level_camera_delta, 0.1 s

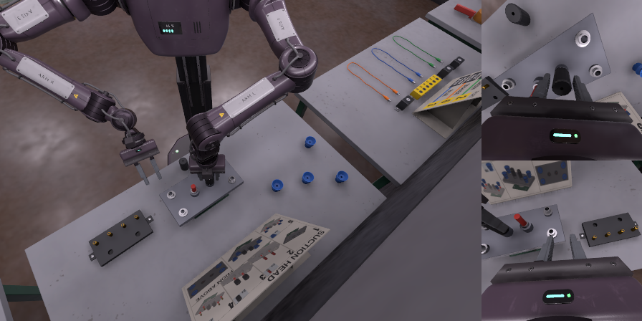R -248 765 338, 36 67 -65, -87 0 -49, 32. L -62 789 360, 0 100 0, 100 0 4, 45. Base. Camera 923, 6 88 48, 100 -6 0

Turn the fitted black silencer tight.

R500500500 L501500500500481500486 B500500500
